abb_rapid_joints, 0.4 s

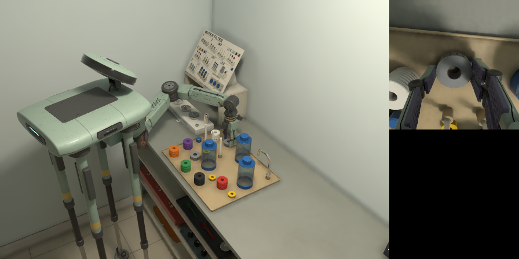R joints -21 105 88 95 -105 -90 116, 691 -247 35, 0 0 -100, -18 -98 0, 56. Torso joints 608. Base. Camera -608 -1247 1243, 59 57 -57, 70 -71 0
MoveAbsJ [-21.1,105.0,88.4,95.4,-105.2,-90.0,115.6], vmax, fine, tool0;
g_MoveTo 56.4;
Set_torso [608.3];
Set_base [0.0,0.0,0.0];

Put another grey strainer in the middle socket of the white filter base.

MoveAbsJ [-21.1,105.2,88.1,95.3,-105.5,-90.2,115.7], vmax, fine, tool0;
g_MoveTo 49.6;
Set_base [-0.2,0.1,0.0];
